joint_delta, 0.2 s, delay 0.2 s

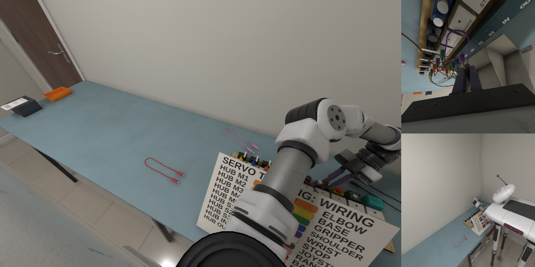R joints 7 107 125 65 46 109 -16, 673 -247 135, -48 47 -74, -69 -72 -1, 10. Torso joints 670. Base. Camera 243 36 644, 63 31 -71, 44 -90 0

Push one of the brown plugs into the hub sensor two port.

R465475585497264416294490 B500500500
